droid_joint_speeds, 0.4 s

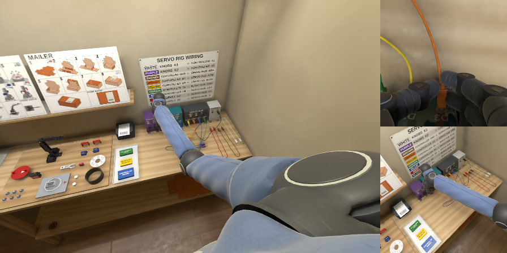R joints 38 5 3 56 24 -95 -100, 958 -370 53, 1 0 -100, 33 94 1, 2, tips 0 -16 176, 15 5 178, -15 12 178. Torso joints 926. Base. Head -34 45. Camera 126 -50 944, 59 -39 -71, -55 -83 0

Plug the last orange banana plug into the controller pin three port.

[0.02, 0.00, 0.01, -0.03, -0.01, 0.01, 0.00, 1.00, 0.000, 0.000, 0.000, 0.000, 0.000, 0.000, 0.000, 0.000, 0.000, 0.000, 0.000, 0.000, 0.000, 0.00, 0.00]
